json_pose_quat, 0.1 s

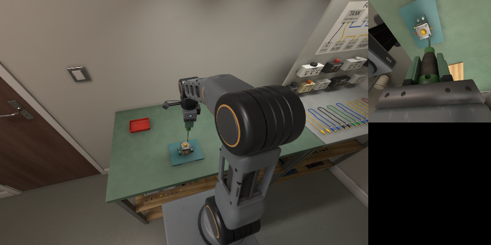R 446 9 234, 0 0 -100, 99 -17 0, 31. Base. Head -15 47. Camera 16 146 715, 66 -18 -73, -26 -97 0
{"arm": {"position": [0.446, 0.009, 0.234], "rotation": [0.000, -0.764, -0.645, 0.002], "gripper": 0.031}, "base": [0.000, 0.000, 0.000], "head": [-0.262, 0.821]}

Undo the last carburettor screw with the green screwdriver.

{"arm": {"position": [0.447, 0.008, 0.231], "rotation": [0.000, -0.578, -0.816, 0.002], "gripper": 0.023}}
